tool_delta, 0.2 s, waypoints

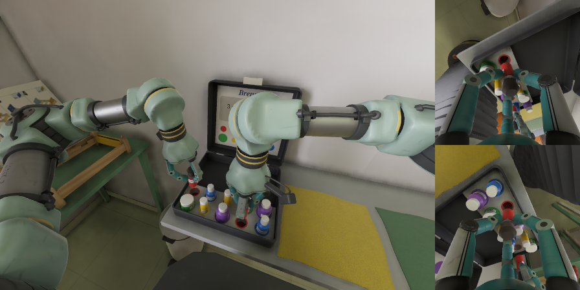R 66 367 248, 0 100 0, -98 0 -19, 22, tips 0 -18 146, 17 10 146, -16 9 147. L -79 367 349, 16 99 5, 23 -9 97, 22, tips 0 20 146, 15 -8 147, -17 -10 146. Base. Head 20 36. Camera 476, 0 59 81, 100 0 0

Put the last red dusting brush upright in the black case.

R500499520500500500485t500506498i493497497m507495497 L502498519500500500485t500494498i493505497m506504497 B500500500
